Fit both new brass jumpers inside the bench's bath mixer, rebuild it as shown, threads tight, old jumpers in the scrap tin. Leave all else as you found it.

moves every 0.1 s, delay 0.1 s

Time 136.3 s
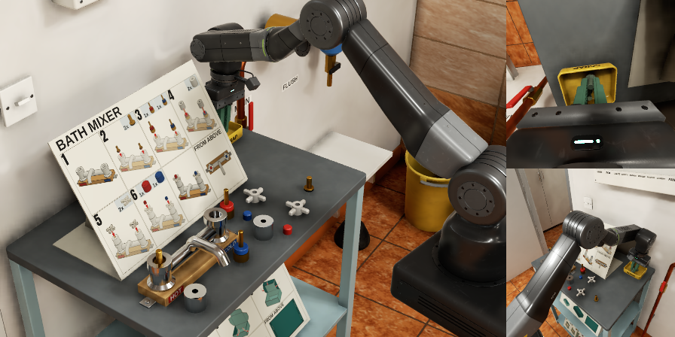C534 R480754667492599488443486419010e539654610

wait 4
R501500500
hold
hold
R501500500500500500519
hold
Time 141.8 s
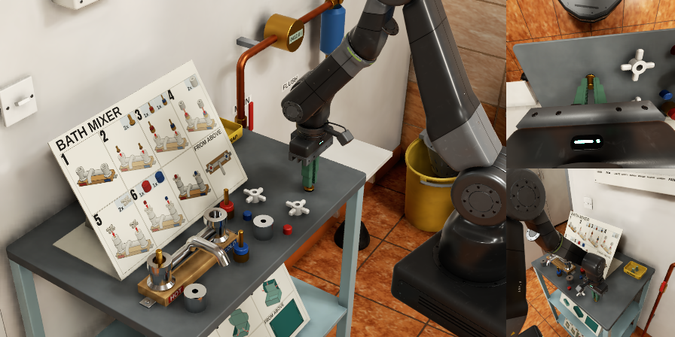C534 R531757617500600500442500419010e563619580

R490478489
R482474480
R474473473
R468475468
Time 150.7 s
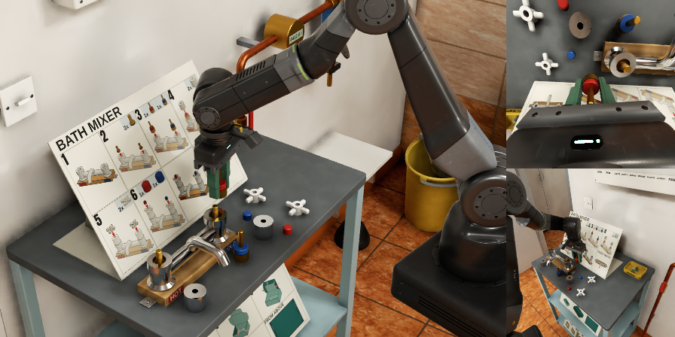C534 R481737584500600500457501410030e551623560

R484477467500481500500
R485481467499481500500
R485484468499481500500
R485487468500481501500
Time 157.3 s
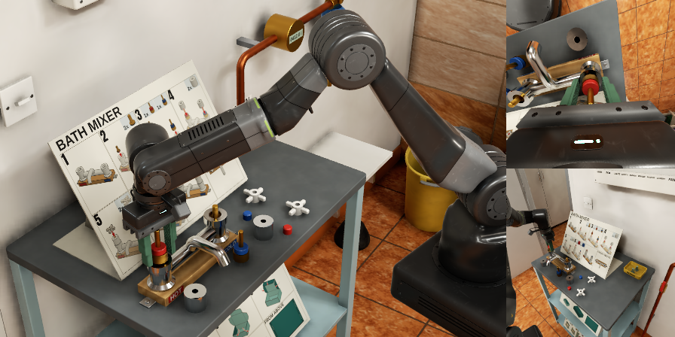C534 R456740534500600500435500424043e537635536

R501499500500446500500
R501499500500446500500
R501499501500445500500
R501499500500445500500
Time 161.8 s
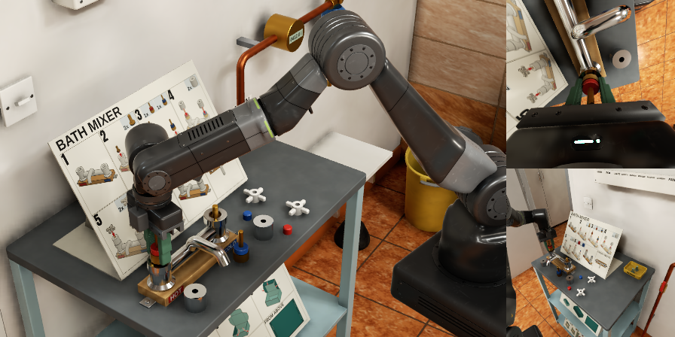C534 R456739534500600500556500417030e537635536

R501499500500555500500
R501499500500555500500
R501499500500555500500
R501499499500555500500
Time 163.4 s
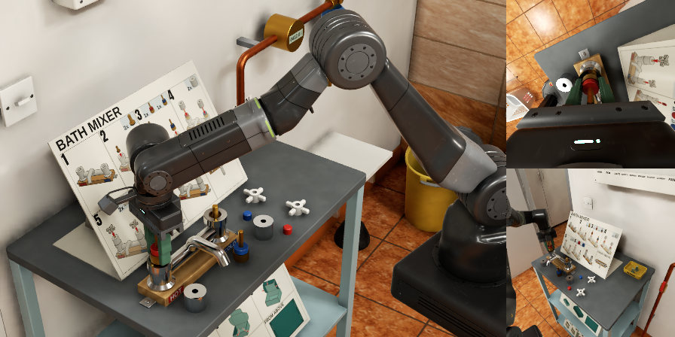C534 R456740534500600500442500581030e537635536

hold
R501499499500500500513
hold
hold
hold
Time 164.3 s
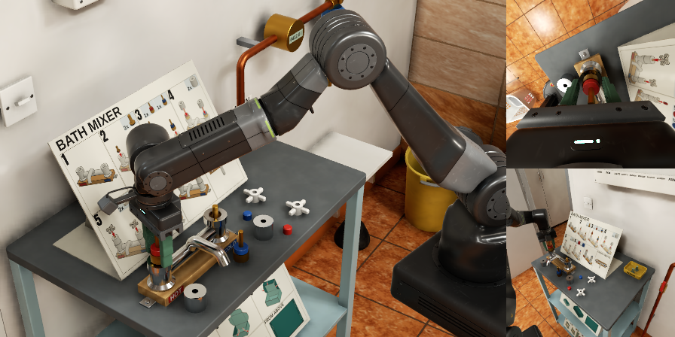C534 R456739534500600500437500577043e537635536

R501499500500450500500
R502499500500446500500
R501499500500445500500
R501499500500445500500
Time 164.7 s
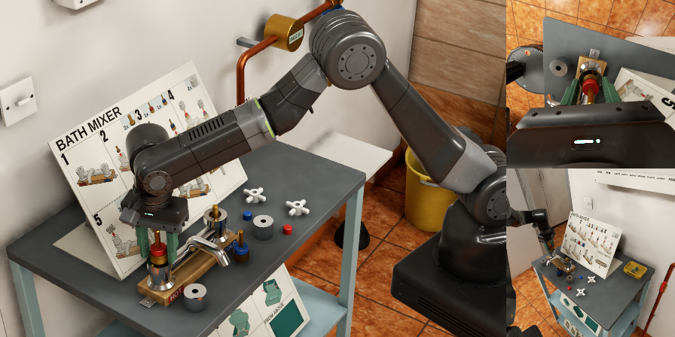C534 R456739534500600500402500518043e537635536

R501500500500445500500
R502500500500445500500
R501499501500445500500
R501498501500445500500
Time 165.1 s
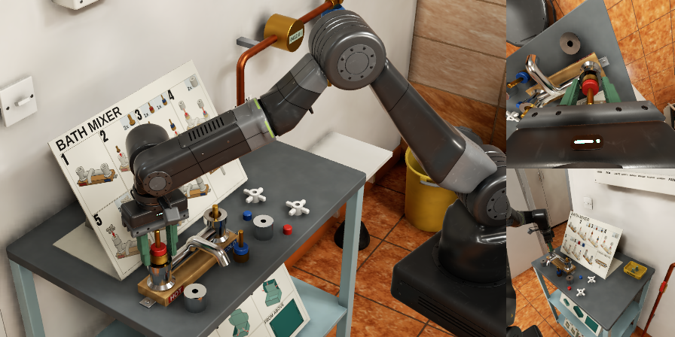C534 R456740534500600500421500439043e537635536

R501499500500445500500
R501499500500445500500
R501499500500445500500
R502499500500445500500
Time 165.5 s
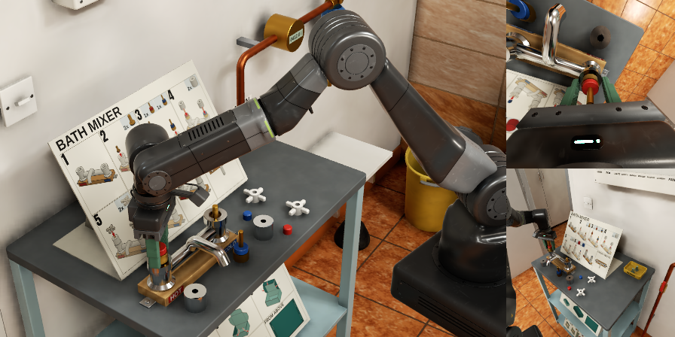C534 R456740534500600500492500400043e537635536

R502499500500445500500
R501499500500445500500
R501499500500445501500
R501500500500445501500
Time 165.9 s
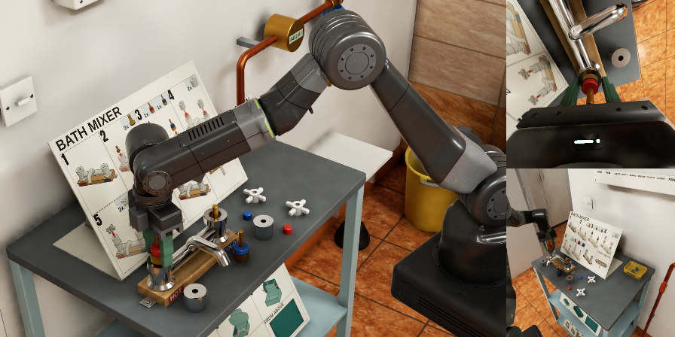C534 R456739534501600500569500428043e537635536

R501499501500445500500
R501499500500445500500
R501499500500446500500
R501499500500446501500
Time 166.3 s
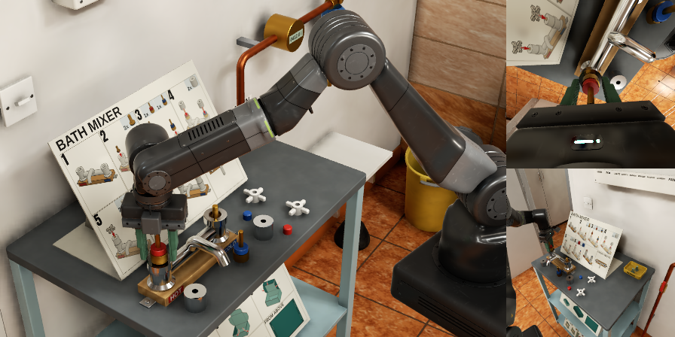C534 R456740534500600500600500503043e537635536

R501499500500445501500
R502499500500445500500
R501499500500446500500
R501499501500455500500
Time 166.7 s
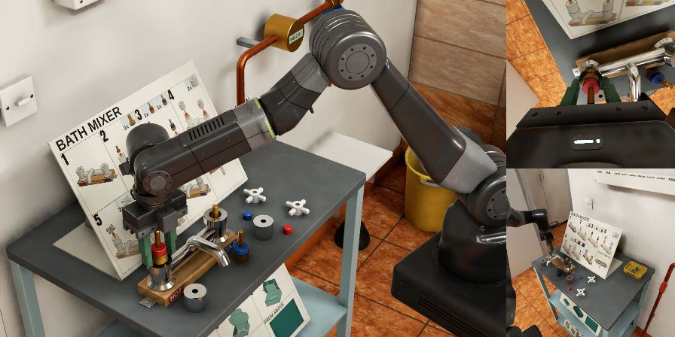C534 R456740534500600500565500576043e537635536

R501499501500466500500
R501499500500481501500
hold
hold
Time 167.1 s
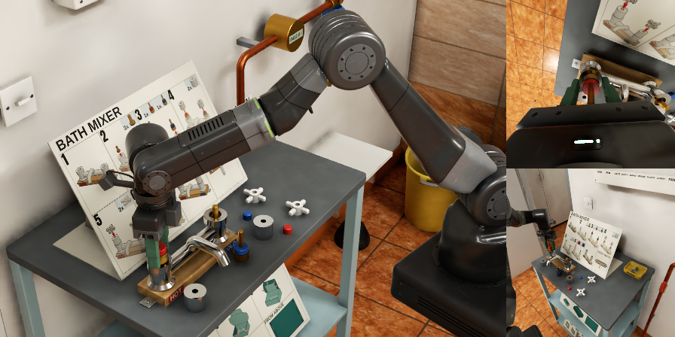C534 R456740534500600500519500598043e537635536

R501499500500500500460
R501499500500500500460
R501499500500500500460
hold
R502500501500500500461
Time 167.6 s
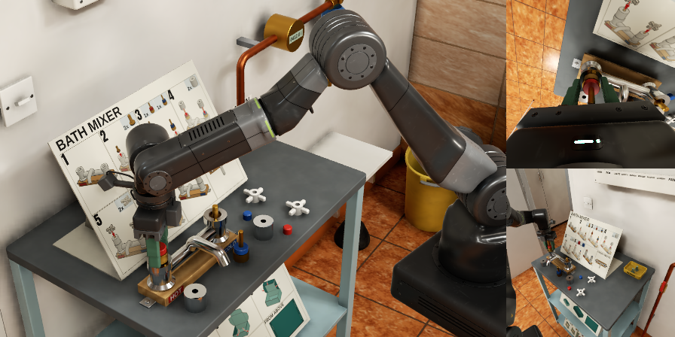C534 R456739534500600500518500598031e537635536

hold
hold
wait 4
R501500499500514500500
R501500499500529500500
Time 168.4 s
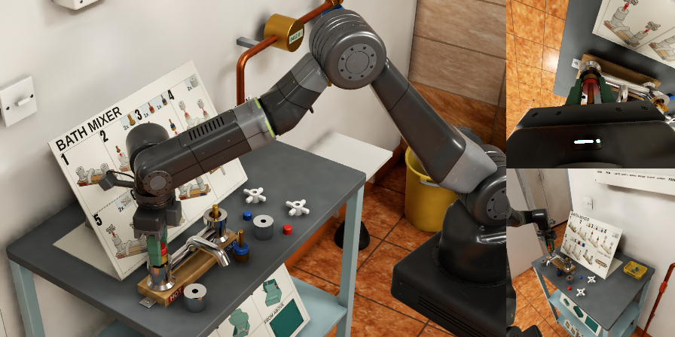C534 R456739534500600500521500598030e537635536

R501500499500541500500
R501500500500550500500
R501500500500555500500
R501500500500556500500
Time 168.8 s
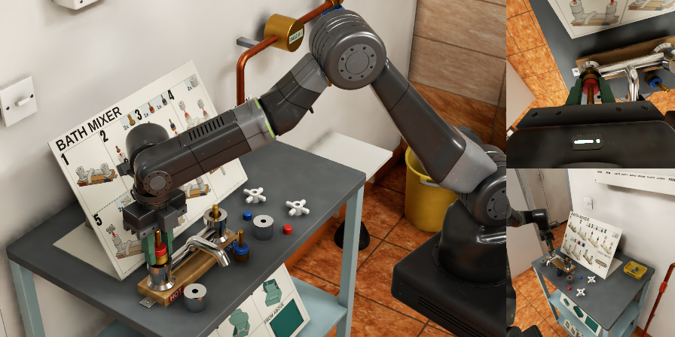C534 R456739534500600500576500565030e537635536

R501500499500555500500
R501500499500555500500
R501500499500555500500
R501500499500555500500
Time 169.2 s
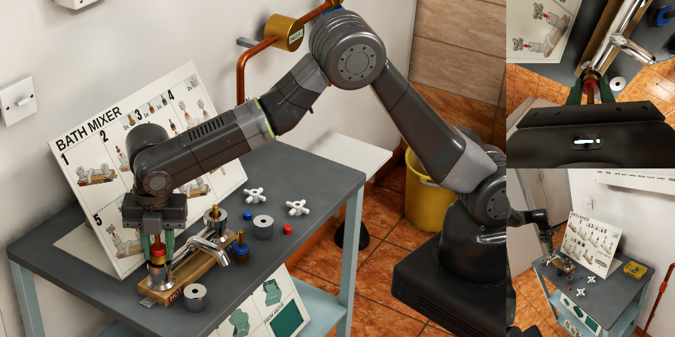C534 R456740534500600500599500486030e537635536

R501500499500555500500
R501500500500555500500
R501500500500555500500
R501500500500555500500
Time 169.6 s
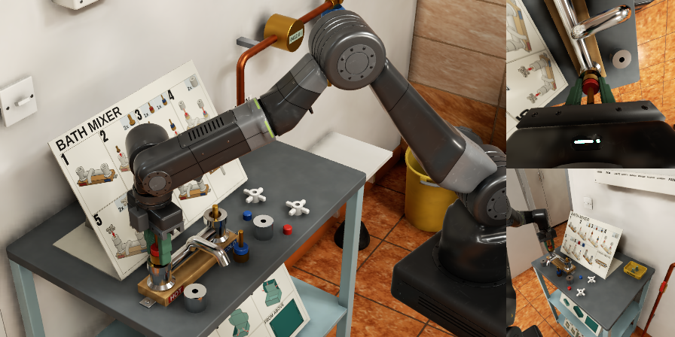C534 R456740534500600500556500417030e537635536

R501500499500555500500
R501500499500555500500
R501500499500555500500
R501500500500555500500
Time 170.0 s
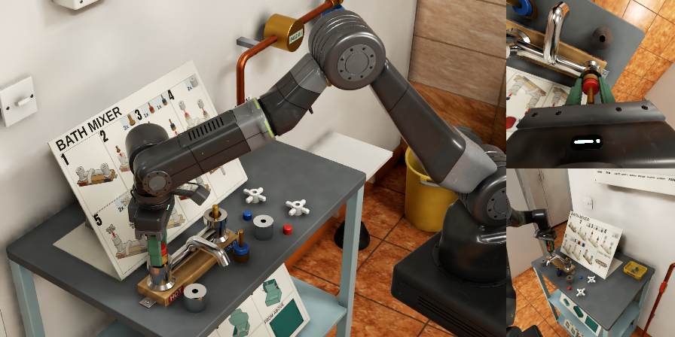C534 R456740534500600500476500403030e536635536

R501500500500555500500
R501500500500555500500
R501500500500555500500
R501500499500555500500
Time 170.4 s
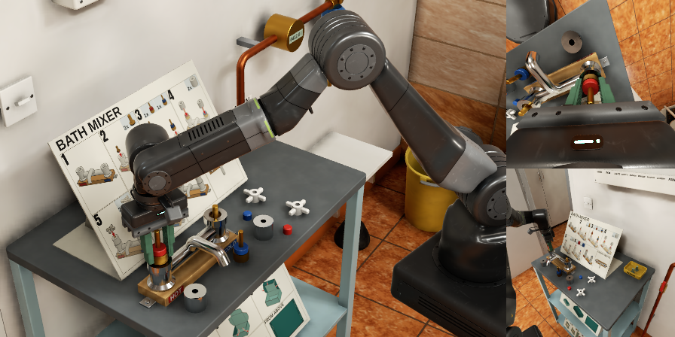C534 R456740534500600500412500453030e536635536

R501500499500555500500
R501500499500555500500
R501500500500555500500
R501500500500553500500
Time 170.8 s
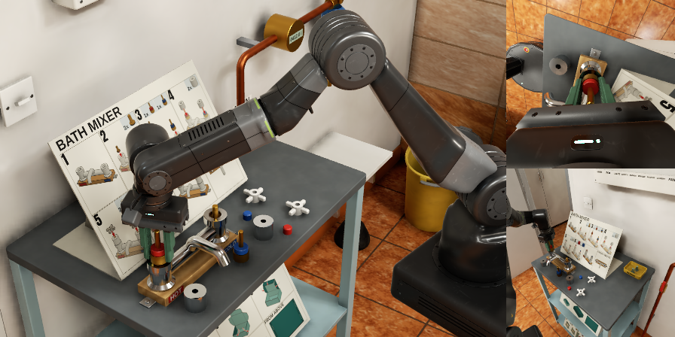C534 R456740534500600500406500534030e537635536

R501500500500545500500
R501500500500535500500
R501500499500519500500
R501500499500506500500
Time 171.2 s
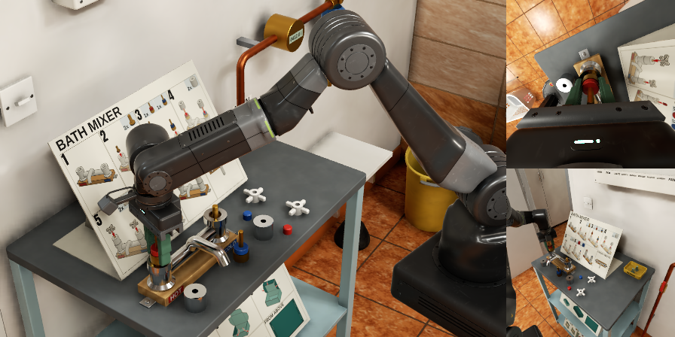C534 R456740534500600500442500582030e537635536

hold
hold
R501500500500500500513
hold
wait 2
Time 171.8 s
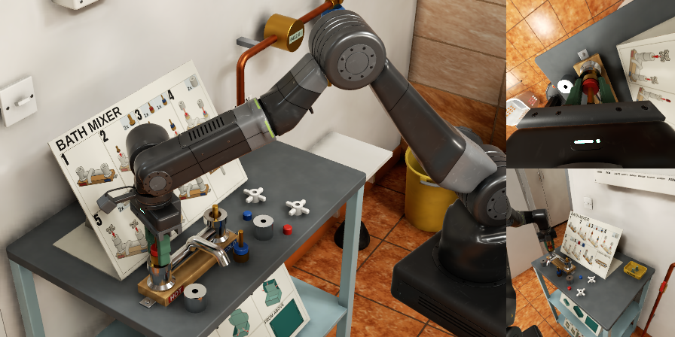C534 R456740534500600500444500583036e537635536

hold
hold
R502499500500492500500
R502499500500480500500
R501499500500466500500
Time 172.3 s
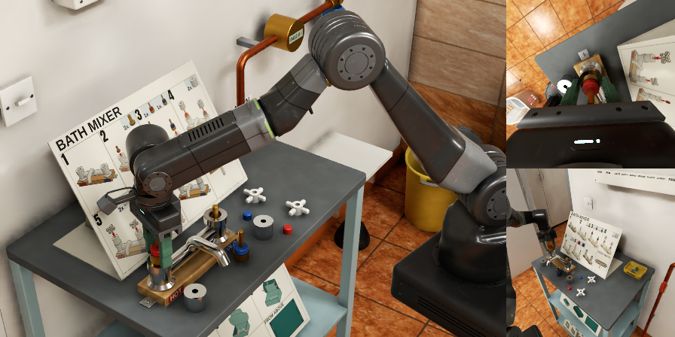C534 R456740534500600500440500580043e536635536

R501499500500454500500
R501499500500447500500
R501499500500445500500
R501499500500445500500
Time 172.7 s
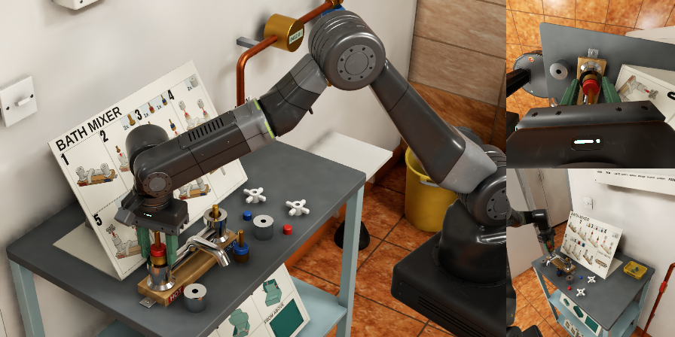C534 R456740534500600500404500528043e536635536

R501499500500445500500
R501499501500445500500
R501499501500445500500
R502499500500445500500
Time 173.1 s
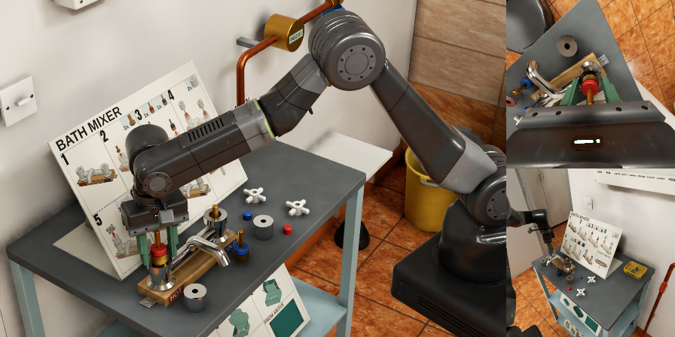C534 R456740534500600500415500448043e536635536

R502499500500445500500
R501499500500445500500
R501499500500446500500
R501499500500446500500
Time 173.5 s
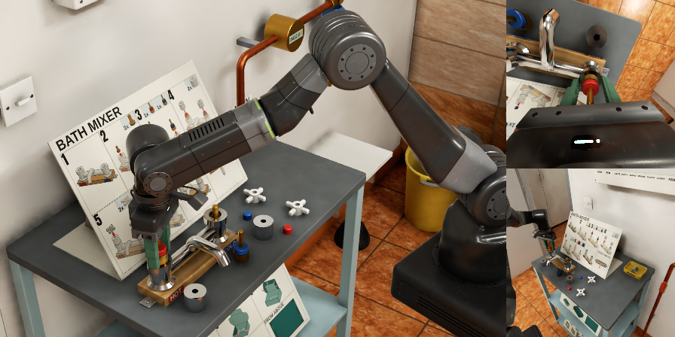C534 R456740534500600500482500402043e537635536

R501499500500445500500
R501499501500445500500
R501500501500445500500
R501499500500445500500
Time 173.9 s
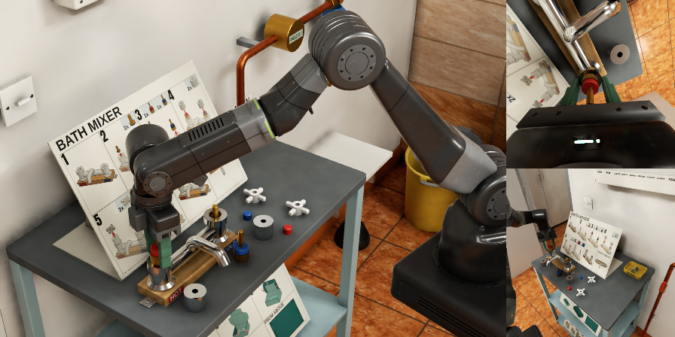C534 R456740534500600500560500420043e537635536

R501499500500445500500
R501499500500445501500
R501499500500445501500
R502499500500445500500
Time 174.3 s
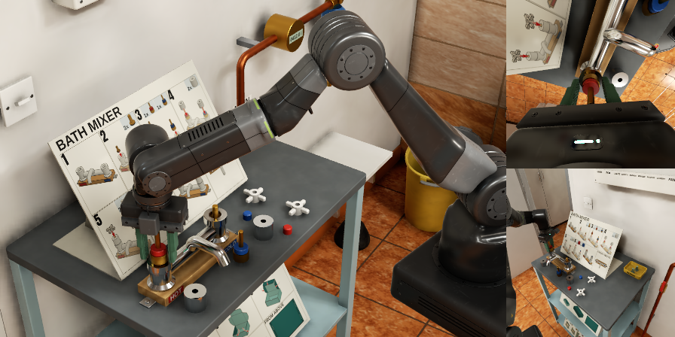C534 R456740534500600500600500492043e537635536

R501499500500445500500
R501499500500445500500
R501499500500445500500
R501499500500451501500
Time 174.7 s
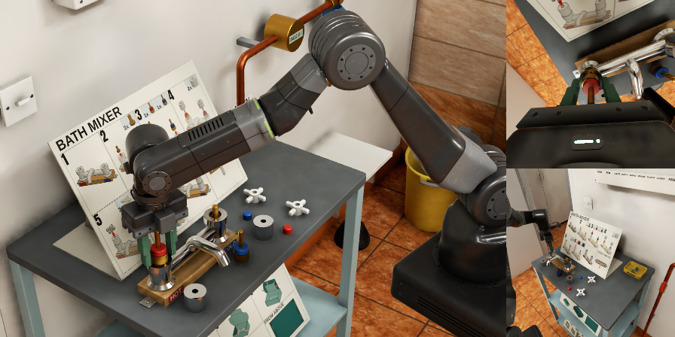C534 R456740534500600500573500568043e536635536

R501499500500460501500
R502499500500473500500
R502499500500488500500
hold
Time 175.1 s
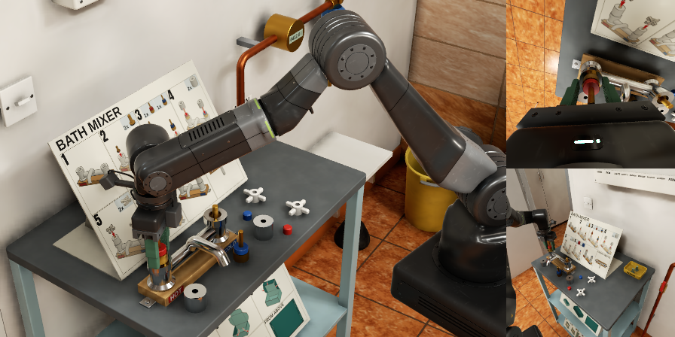C534 R456740534500600500521500598043e537635536

R501499501
R501499501500500500460
R501500500500500500460
R501500500500500500460
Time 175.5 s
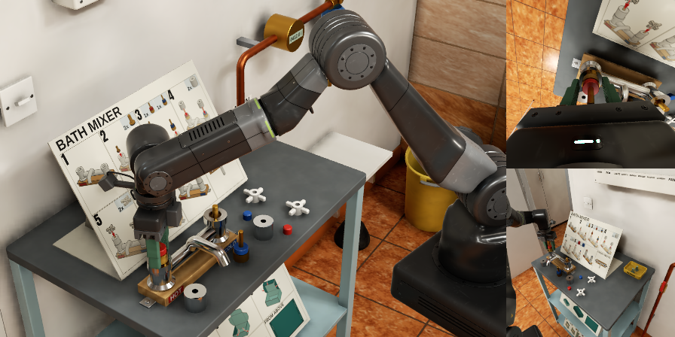C534 R456740534500600500518500598043e537635536

R501499500500500500465
hold
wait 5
R501499500500518500500
R501499500500537500500
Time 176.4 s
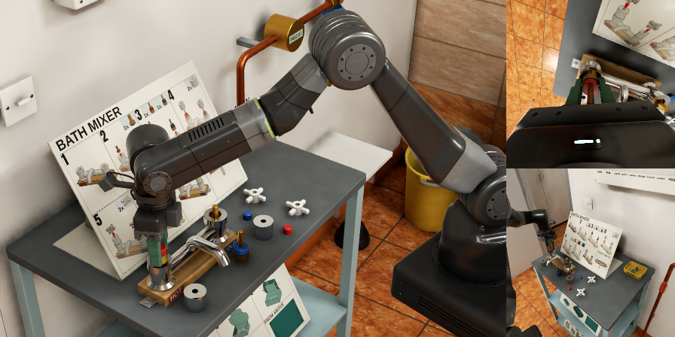C534 R456740534500600500518500598030e537635536

R501499500500548500500
R501499500500552500500
R501499500500554500500
R501499500500555500500
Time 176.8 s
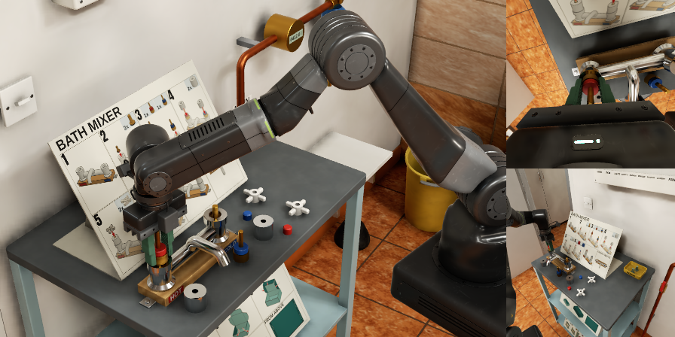C534 R456740534500600500575500566030e537635536

R501499500500555500500
R501499500500555500500
R501499500500555500500
R501499500500555500500
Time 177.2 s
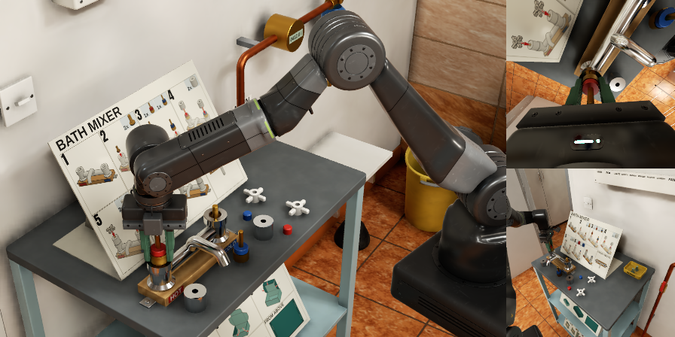C534 R456740534500600500599500488030e536635536

R501499500500555500500
R502499500500555500500
R502499500500555500500
R502499500500555500500
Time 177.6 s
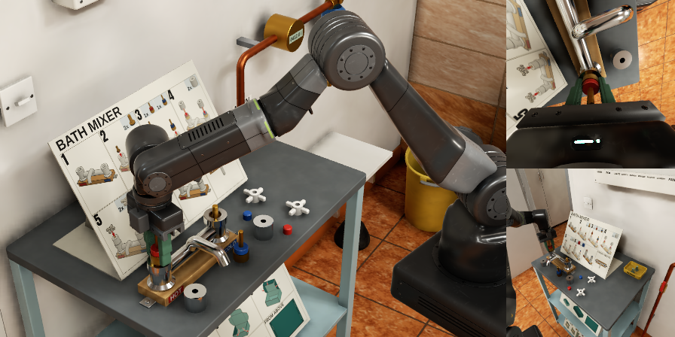C534 R456740534500600500558500418030e536635536

R502499500500555500500
R502499500500555500500
R502499500500555500500
R502499499500555500500
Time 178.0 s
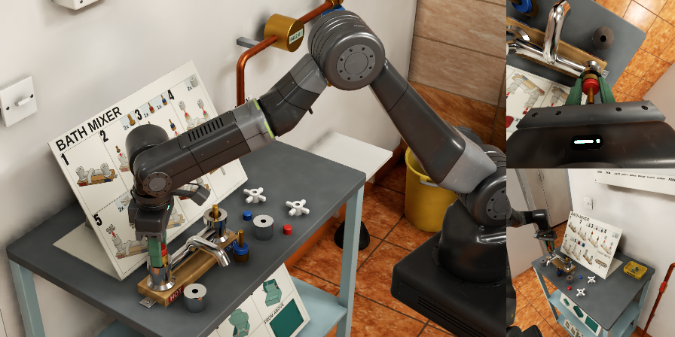C534 R456740534500600500478500402030e536635536

R502499499500555500500
R502499499500555500500
R502499499500555500500
R502499499500554500500
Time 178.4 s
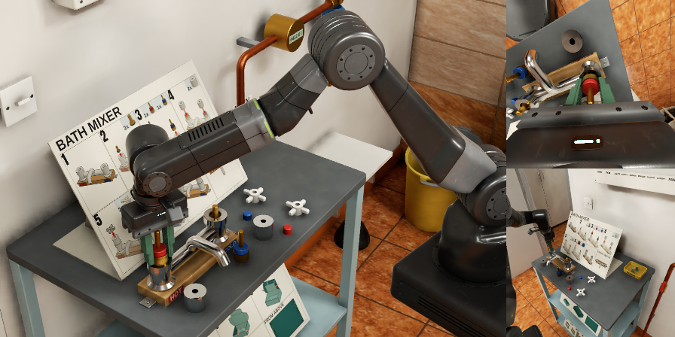C534 R456740534500600500413500451030e536635536

R501499499500550500500
R501499499500543500500
R501499499500526500500
hold
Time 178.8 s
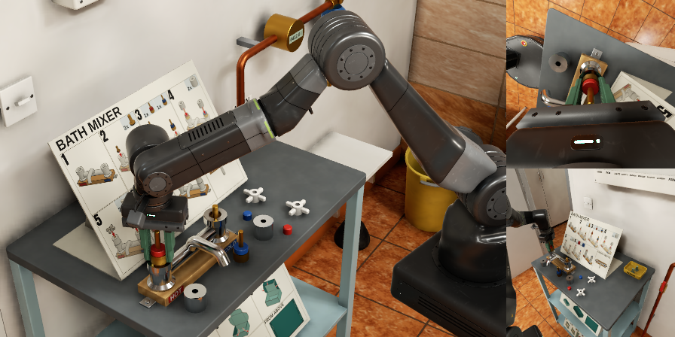C534 R456740534500600500402500522030e536636536

hold
hold
R501499499499503500520
hold
R501499499500502500500
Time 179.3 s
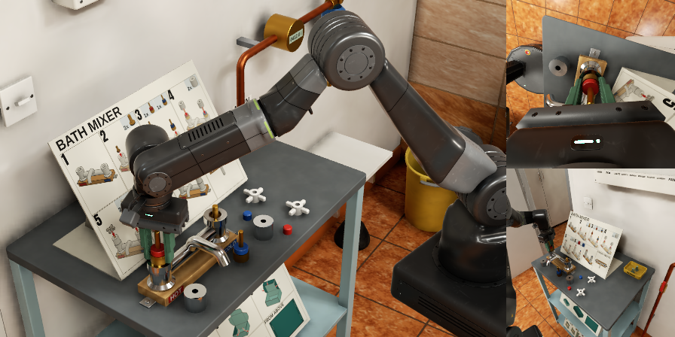C534 R456740534500600500404500528030e536636536

hold
hold
hold
hold
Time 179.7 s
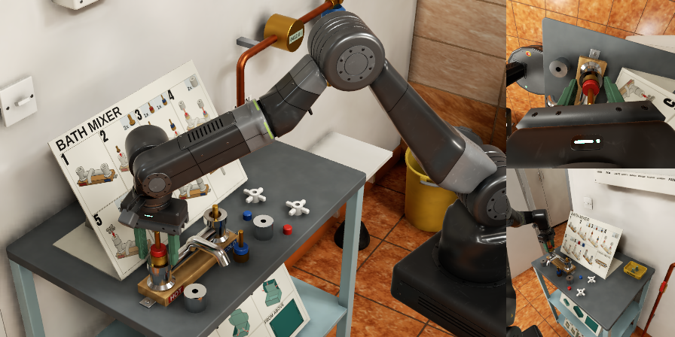C534 R456740534500600500405500530050e536636536

hold
R502492500
R502483500
R501468500
R501458501
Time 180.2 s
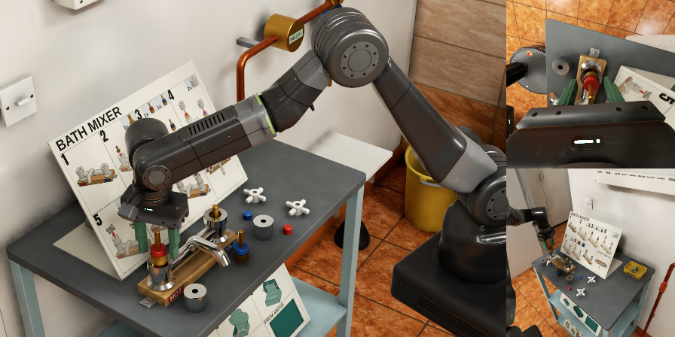C534 R456735534500600500405500530050e538634537

R503460502500498500500
R507468504500494500500
R513480507500488500500
R519491511500484500500
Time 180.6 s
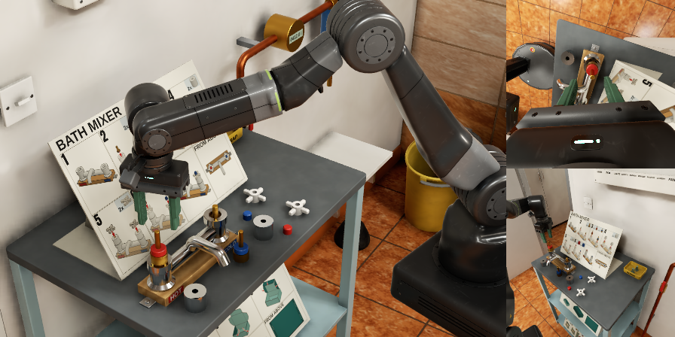C534 R458720535500600500403500524050e544629538

R521498513500482500500
R521501513500481500500
R521504513500480500500
R521505513500481500500
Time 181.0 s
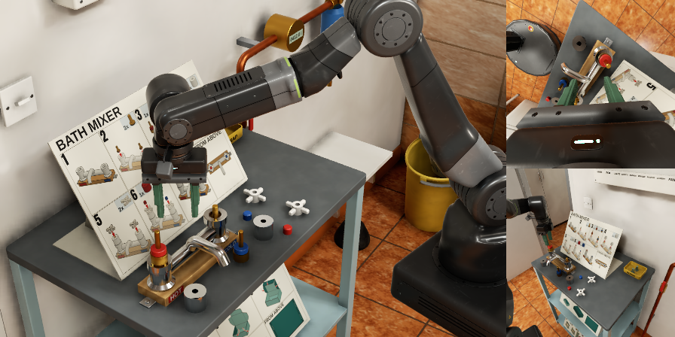C534 R466719540500600500400500496050e550624541

R521506513500481500500
R521507512500481500500
R521508512500481500500
R521509513500481500500
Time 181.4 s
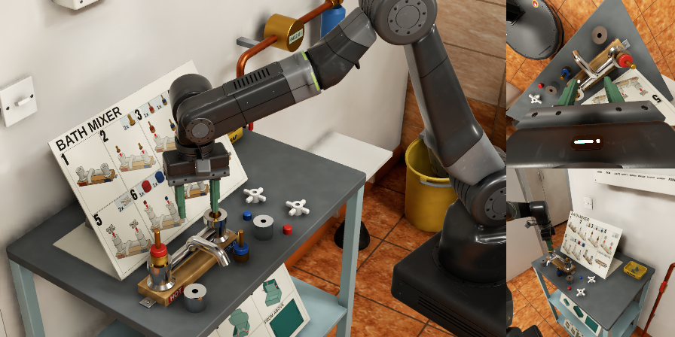C534 R475723546500600500406500467050e556620544

R522510513500481500500
R521511513500481500500
R521513513501481500500
R521515513501481500500
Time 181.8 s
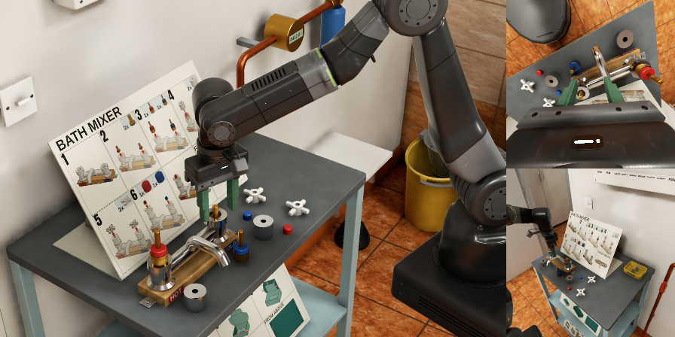C534 R484728551500600500420500441050e560617546

R521518512500481500500
R520520512500482500500
R515519509500488500500
R508516505500493500500
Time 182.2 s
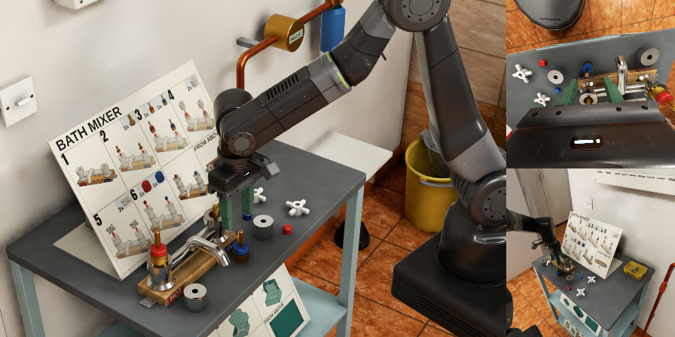C534 R493736556500600500439500421050e562616548

R503509502
R502502501
hold
hold
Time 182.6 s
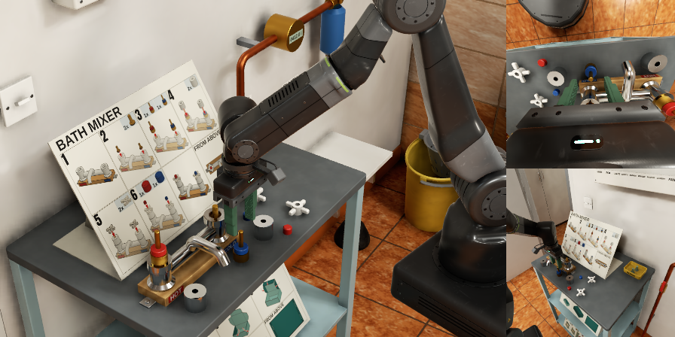C534 R494739557500600500442500419050e560617548

hold
R501505500
R501513500
R501522500
R501529501
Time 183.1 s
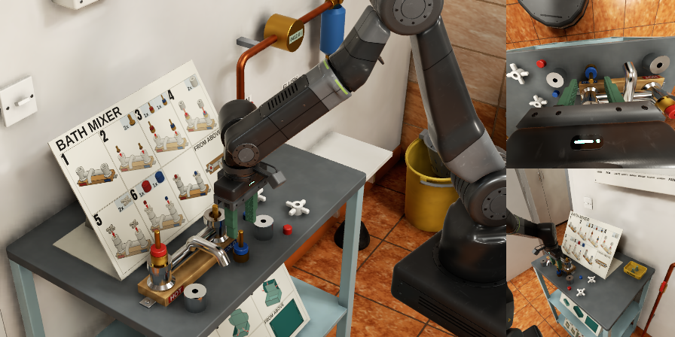C534 R494742557500600500442500419050e559618548

R501530501500500500500
R501527501
R501520500
R501513500
